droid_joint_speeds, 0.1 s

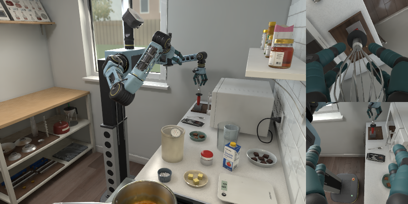R joints 54 47 -15 117 124 -90 71, 364 -106 501, -11 87 -48, 99 6 -12, 112, tips 19 -66 131, 19 66 131, -19 66 131, -19 -66 131. L joints 35 72 -25 97 -104 103 164, 443 446 236, -1 1 -100, -86 51 1, 35, tips 19 26 131, 19 -25 131, -19 -25 131, -19 25 131. Torso joints 887. Base. Camera 738 -1212 650, -37 87 -33, 92 39 -1

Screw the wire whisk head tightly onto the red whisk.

[0.00, 0.00, 0.00, 0.00, 0.00, 0.00, 0.00, 0.00, 0.000, 0.000, 0.000, 0.000, 0.000, 0.000, 0.000, 0.000, 0.000, 0.000, 0.000, 0.000, -0.14, 0.11, 0.04, 0.08, 0.04, -0.17, -0.05, 0.74, 0.000, -0.038, 0.000, 0.000, 0.056, 0.000, 0.000, 0.038, 0.000, 0.000, -0.037, 0.001, 0.000, 0.000, 0.000, 0.00]
